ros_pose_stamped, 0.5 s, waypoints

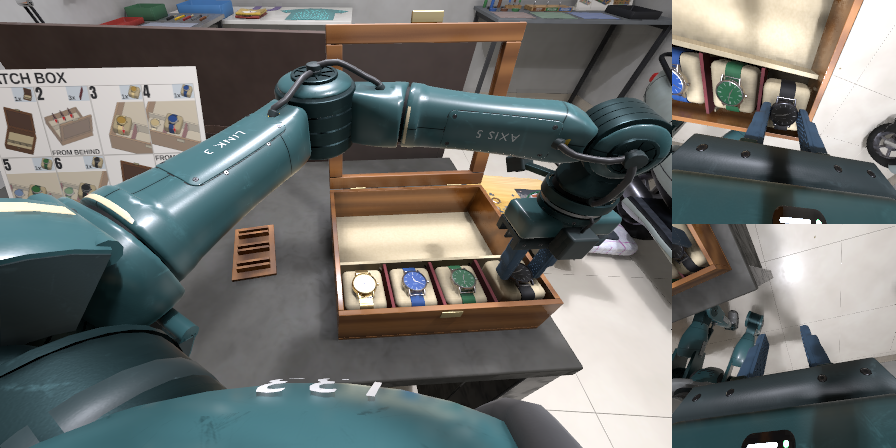R 395 -265 201, 0 -1 -100, 48 -88 1, 45. L 456 -58 93, 0 -1 -100, 57 -82 0, 37. Base. Head 32 45. Camera 99 43 436, 61 37 -70, 52 -85 0
right_pose: {position: {x: 0.3946, y: -0.2645, z: 0.2013}, orientation: {x: 0.969, y: 0.249, z: -0.001, w: 0.007}}
right_gripper: {position: 0.0451}
left_pose: {position: {x: 0.4560, y: -0.0578, z: 0.0929}, orientation: {x: 0.954, y: 0.299, z: -0.001, w: 0.002}}
left_gripper: {position: 0.0369}
base: {forward: 0.0000, left: 0.0000, turn_left: 0.000}
head: {pan: 0.550, tilt: 0.780}

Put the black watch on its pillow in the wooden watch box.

left_pose: {position: {x: 0.4561, y: -0.0578, z: 0.0835}, orientation: {x: 0.954, y: 0.299, z: -0.001, w: 0.002}}
left_gripper: {position: 0.0312}
base: {forward: 0.0001, left: 0.0002, turn_left: 0.000}
